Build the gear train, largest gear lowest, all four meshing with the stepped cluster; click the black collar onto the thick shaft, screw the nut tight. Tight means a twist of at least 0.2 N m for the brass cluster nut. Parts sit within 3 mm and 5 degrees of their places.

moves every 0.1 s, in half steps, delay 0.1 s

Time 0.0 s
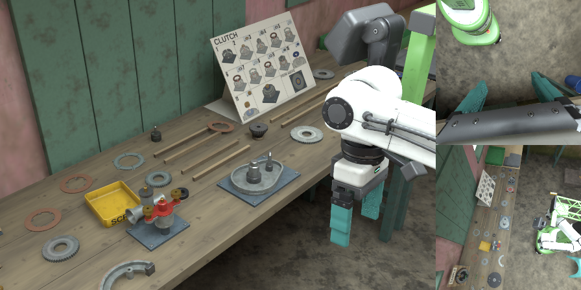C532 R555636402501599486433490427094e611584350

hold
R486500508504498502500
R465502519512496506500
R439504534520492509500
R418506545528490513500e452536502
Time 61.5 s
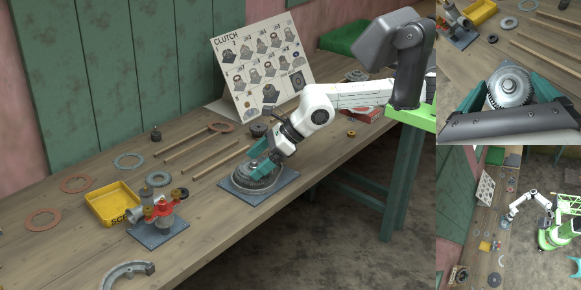C532 R520685520430571499499500600093e643635530

R470460501500506500500
R438464504500512500500
R412476507500516500491
R402488507500518500500
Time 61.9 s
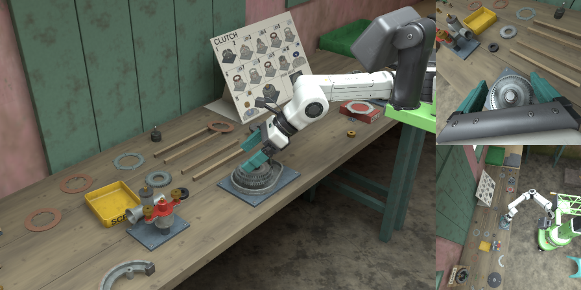C532 R513679520430571502503500600091e636632532

R400498509500518500500
R400502509502518502500
R400506509502520502500
R400506507500520502500
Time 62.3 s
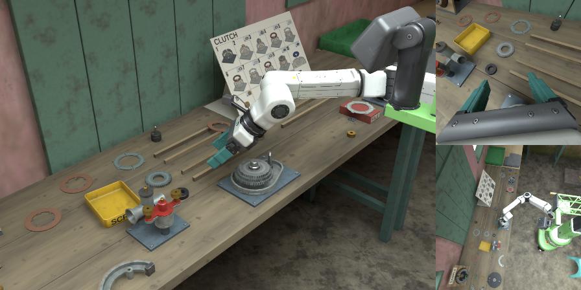C532 R492678522431571511516500599082e614631531

R400510507500518500500
R400514509502518500500
R406524509502518502500
R416536507502516502500
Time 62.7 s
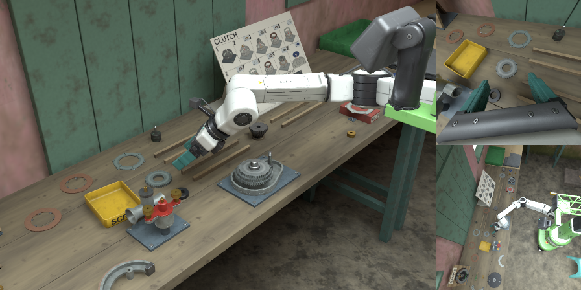C532 R471680524433571520529501596082e592631524

R440542506500512502500
R470544503
R492534502502504500500
R500518502502502500500
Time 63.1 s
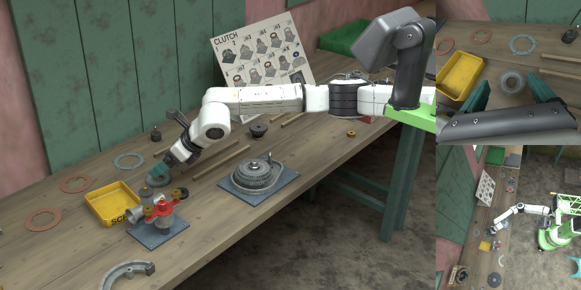C532 R458688525434571526537501593082e578633515

R500506500
hold
hold
hold
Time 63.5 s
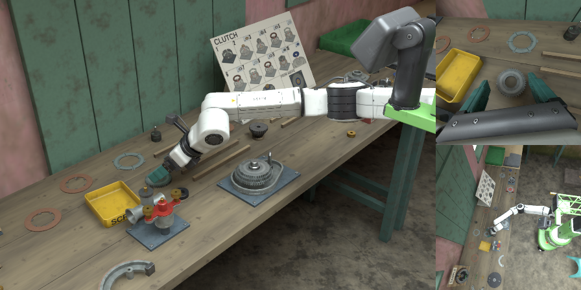C532 R457690525435571527538500592082e577634514

R490516508
R481530515
R480534511
R488526506
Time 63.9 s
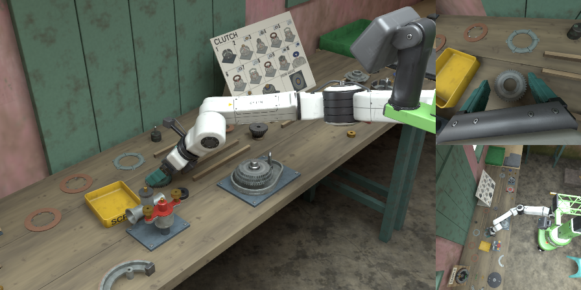C532 R455695527435571527538500592082e575635511

R496516504
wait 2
R502500500500500500460
R500500500500500500460
R500498500500500500460
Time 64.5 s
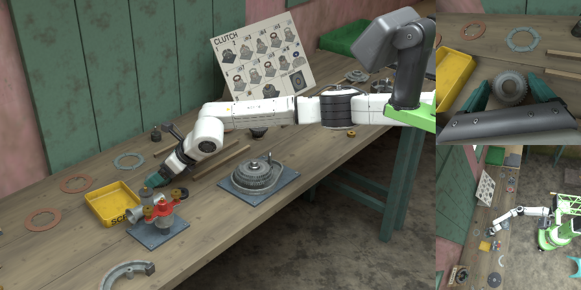C532 R454698528435571527538500592082e573636509

hold
hold
R500500500500500500460
R500500500500500500490
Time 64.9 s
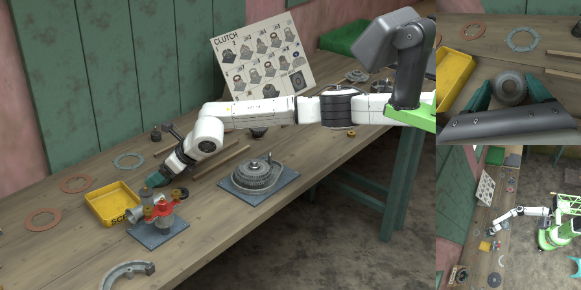C532 R454698528435571527538500593073e573636509

R500500500500500500490
R500500500500500500490
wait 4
R508474500
R520448497500498500500
R546432494500494500500
